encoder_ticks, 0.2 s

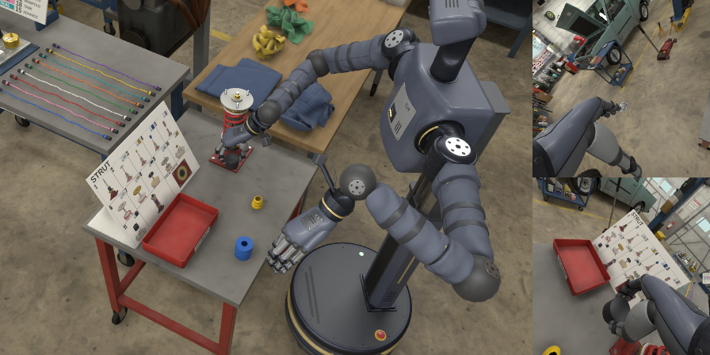R joints 42 36 -64 100 22 -69 58, 558 -143 212, 0 0 -100, 100 4 0, 38, tips 15 20 124, 25 73 125, 6 73 125, -10 43 56, -22 42 51. L joints 92 84 -67 117 70 -91 54, 470 430 551, 0 0 -100, -91 -42 0, 96, tips 15 12 123, 21 -106 124, 4 -106 125, -13 -107 122, -28 -104 102. Torso joints 859. Base. Camera 694 1038 1512, -14 -64 -76, -99 8 11
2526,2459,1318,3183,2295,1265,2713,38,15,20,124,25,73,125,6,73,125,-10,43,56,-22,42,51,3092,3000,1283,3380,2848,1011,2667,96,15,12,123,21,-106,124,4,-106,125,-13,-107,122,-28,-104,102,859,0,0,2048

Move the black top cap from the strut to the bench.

2485,2413,1301,3098,2230,1336,2726,23,19,61,108,21,50,118,5,52,117,-10,43,56,-22,42,51,3092,3000,1283,3380,2848,1011,2667,96,15,12,123,21,-106,124,4,-106,125,-13,-107,122,-28,-104,102,859,0,0,2048
